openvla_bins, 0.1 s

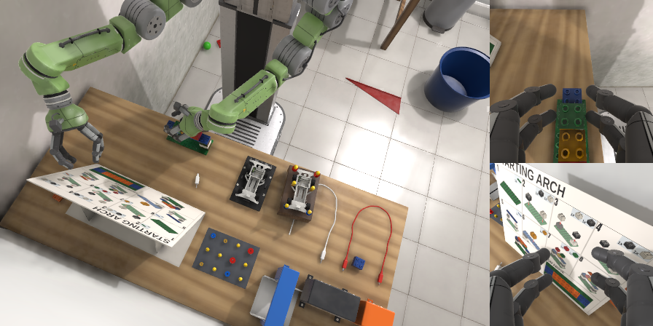R -436 -13 869, 15 88 46, -96 24 -14, 50, tips 18 -33 147, 18 33 147, -18 33 147, -18 -33 147. L -234 -133 1083, -68 -3 73, 39 -86 33, 36, tips 18 25 147, 18 -27 147, -18 -27 147, -18 27 147. Base. Camera 1088, 5 -34 -94

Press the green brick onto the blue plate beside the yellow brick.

128 128 128 128 128 128 101 128 128 128 128 128 128 128 128 128 128 128 128 128 128 128 128 128 128 25 128 125 128 128 130 128 128 130 128 128 126 128 128 128 128
